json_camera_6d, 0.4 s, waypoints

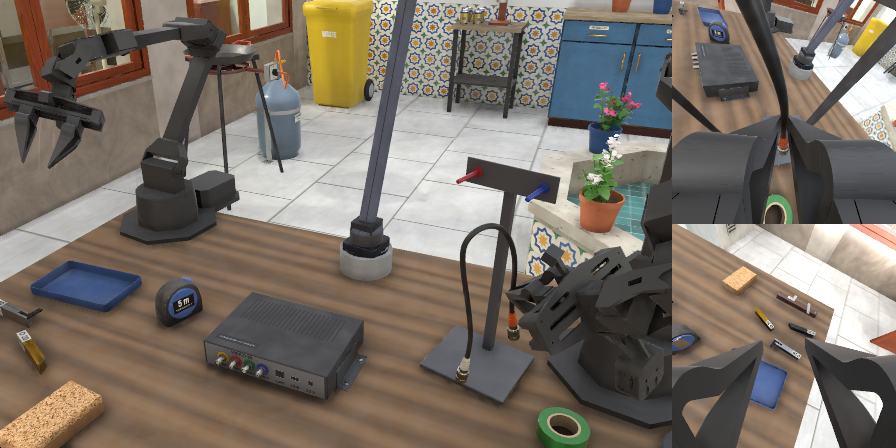R -479 -105 925, -15 94 -32, -96 -21 -18, 38. L 215 87 682, -42 13 90, 77 -48 43, 5. Camera 575, 0 -89 -45
{"right": {"position": [-0.479, -0.105, 0.925], "rotation": [0.233, -0.276, -0.932, -0.961, -0.214, -0.177], "gripper": 0.038}, "left": {"position": [0.215, 0.087, 0.682], "rotation": [-0.481, -0.870, -0.105, 0.768, -0.476, 0.427], "gripper": 0.005}}

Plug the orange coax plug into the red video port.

{"right": {"position": [-0.448, -0.097, 0.865], "rotation": [0.606, -0.211, -0.767, -0.794, -0.211, -0.570], "gripper": 0.038}, "left": {"position": [0.158, 0.097, 0.667], "rotation": [-0.597, -0.771, -0.224, 0.645, -0.626, 0.438], "gripper": 0.000}}
